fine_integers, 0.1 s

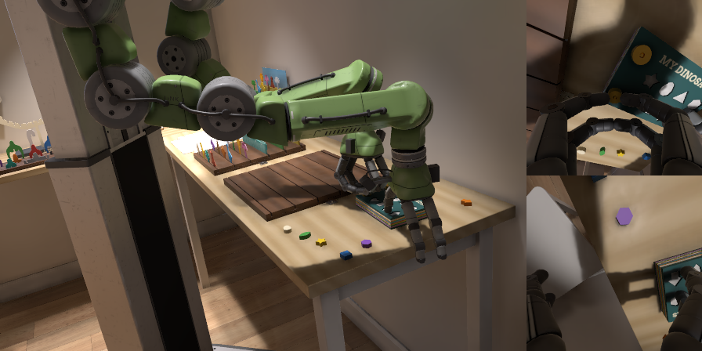R 526 4 0, -1 5 -100, -38 92 5, 126, tips 19 -94 133, 18 94 134, -18 94 133, -18 -94 134. L 408 158 16, -6 -13 -99, 90 -44 0, 12, tips 19 15 132, 18 -14 131, -18 -6 128, -18 7 128. Base. Camera 593 -839 454, -36 87 -34, 93 33 -16
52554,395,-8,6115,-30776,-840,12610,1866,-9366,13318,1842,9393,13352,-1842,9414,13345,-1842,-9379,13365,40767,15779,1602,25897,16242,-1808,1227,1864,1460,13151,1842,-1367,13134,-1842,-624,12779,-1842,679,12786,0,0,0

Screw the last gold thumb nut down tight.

52343,65,-1010,6065,-30815,-14,12610,1866,-9357,13324,1842,8253,14078,-1842,8543,13880,-1842,-9409,13345,40802,15711,1449,25842,16335,-1849,0,1867,1108,13000,1842,-769,12783,-1842,-476,12732,-1842,481,12739,5,-12,-4
